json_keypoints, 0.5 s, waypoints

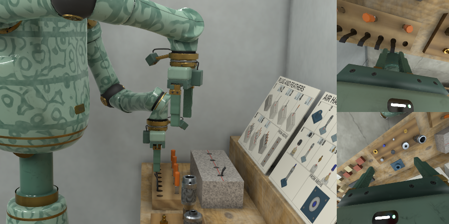R 471 -131 344, 0 0 -100, 0 100 0, 110. L 322 180 119, 0 0 -100, 30 -95 0, 30. Base. Camera 722 -1196 548, -25 95 -17, 96 26 3
{"right": {"points": [471.2, -130.7, 464.2, 471.0, -195.7, 344.2, 471.0, -65.7, 344.2]}, "left": {"points": [321.5, 179.5, 238.6, 329.1, 155.9, 118.6, 314.1, 203.6, 118.7]}, "base": [0.0, 0.0, 0.000]}

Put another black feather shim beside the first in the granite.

{"right": {"points": [471.1, -130.6, 464.2, 471.1, -195.6, 344.2, 471.0, -65.6, 344.2]}, "left": {"points": [321.2, 180.5, 208.4, 328.7, 156.9, 88.3, 313.7, 204.6, 88.4]}, "base": [0.1, 0.0, 0.000]}
